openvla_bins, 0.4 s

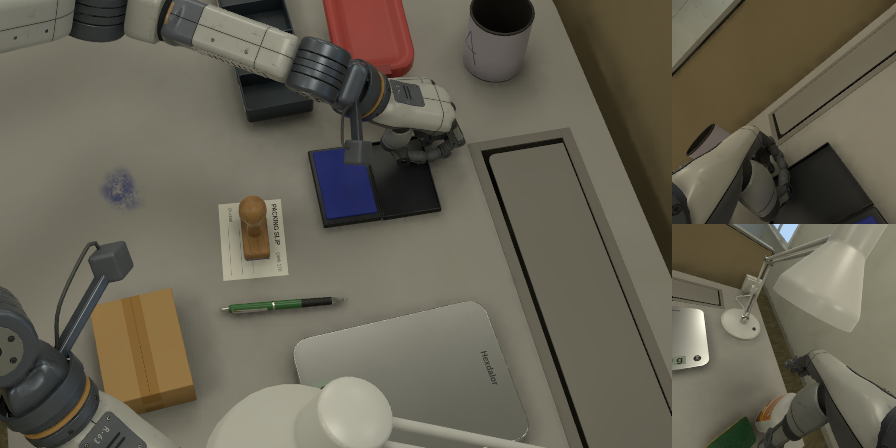R -140 218 890, -1 54 84, 84 46 -29, 96, tips 15 -12 123, 21 106 124, 4 106 125, -13 107 122, -28 104 102. L 112 -79 1366, 14 52 85, -97 24 1, 0, tips 17 -38 106, 19 -51 107, 7 -43 71, -9 -40 63, -21 -39 57. Camera 1103, 1 -54 -84

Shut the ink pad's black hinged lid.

128 128 128 128 128 128 255 128 128 128 128 128 128 128 128 128 128 128 128 128 128 128 128 127 127 128 128 128 1 128 128 128 128 128 128 128 127 124 127 127 125 128 126 126
